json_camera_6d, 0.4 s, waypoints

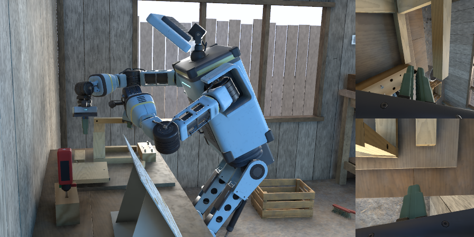R -446 64 2101, 2 100 1, -91 3 -41, 0. L -217 26 1980, -13 61 78, 22 -75 62, 6. Base. Camera 1405, 2 -98 -21
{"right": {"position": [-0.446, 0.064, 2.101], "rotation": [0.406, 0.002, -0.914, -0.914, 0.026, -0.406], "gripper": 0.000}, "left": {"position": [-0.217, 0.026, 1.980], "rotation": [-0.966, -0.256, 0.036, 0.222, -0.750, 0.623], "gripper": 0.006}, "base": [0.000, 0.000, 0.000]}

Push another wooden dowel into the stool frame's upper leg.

{"right": {"position": [-0.422, 0.029, 2.084], "rotation": [0.789, -0.043, -0.613, -0.614, -0.016, -0.789], "gripper": 0.000}, "left": {"position": [-0.254, 0.014, 1.974], "rotation": [-0.961, 0.139, -0.241, -0.243, -0.842, 0.483], "gripper": 0.000}, "base": [0.000, 0.000, 0.001]}
